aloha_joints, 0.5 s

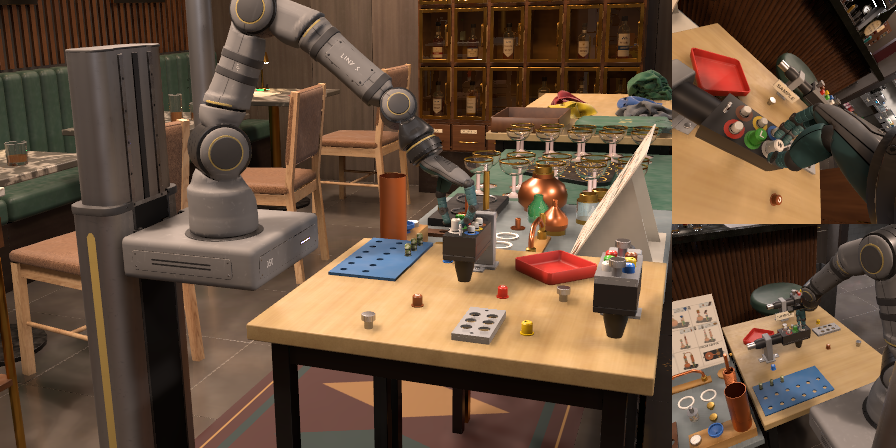R joints -44 13 -38 120 -19 16 38, 502 38 123, 0 0 -100, 98 -22 0, 20, tips 12 24 105, 20 56 105, 5 56 106. Torso joints 519. Base. Camera 857 -1341 488, -38 89 -25, 92 38 -3
[-0.765, 0.226, -0.664, 2.092, -0.330, 0.280, 0.669, 0.24, 0.012, 0.024, 0.105, 0.020, 0.056, 0.105, 0.005, 0.056, 0.106, 0.519, 0.000, 0.000, 0.000]

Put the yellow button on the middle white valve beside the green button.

[-0.752, 0.244, -0.691, 1.998, -0.289, 0.376, 0.670, 0.25, 0.012, 0.023, 0.105, 0.020, 0.056, 0.105, 0.005, 0.056, 0.106, 0.519, 0.000, 0.000, 0.000]
